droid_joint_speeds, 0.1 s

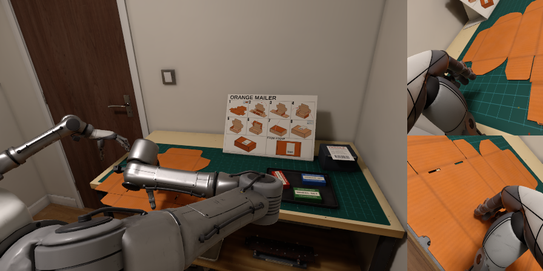R joints 62 43 -67 131 44 -89 76, 537 -38 890, -11 -4 -99, 94 33 -12, 104, tips 9 -10 133, 25 113 135, 7 113 135, -11 113 131. L joints 48 53 -31 90 82 -62 -16, 747 278 917, 10 -14 -99, -66 74 -17, 104, tips 9 10 133, 25 -112 135, 6 -113 135, -11 -113 131. Torso joints 663. Base. Camera -43 -444 1419, 86 30 -41, 29 -95 -7

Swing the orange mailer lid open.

[0.02, -0.08, -0.05, 0.03, -0.07, -0.07, 0.03, 0.00, 0.000, 0.000, 0.000, 0.000, 0.000, 0.000, 0.000, 0.000, 0.000, 0.000, 0.000, 0.000, 0.04, -0.03, 0.04, -0.14, 0.14, -0.03, -0.24, 0.00, 0.000, 0.000, 0.000, 0.000, 0.000, 0.000, 0.000, 0.000, 0.000, 0.000, 0.000, 0.000, 0.000, 0.000, 0.000, 0.00]
